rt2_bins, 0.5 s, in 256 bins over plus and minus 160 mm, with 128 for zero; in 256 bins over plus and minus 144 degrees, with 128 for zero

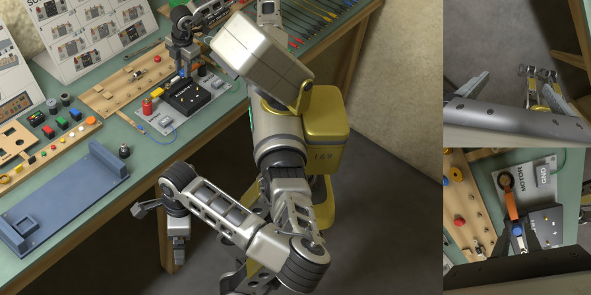R 282 -418 941, 0 1 -100, -70 71 0, 30. L 293 312 1115, 0 0 -100, 0 -100 0, 110. Base. Camera 278 1031 2279, -6 -64 -76, -100 5 4

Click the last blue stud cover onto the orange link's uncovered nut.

0 130 86 142 128 128 128 186 128 128 128 128 128 128 0 128 128 128
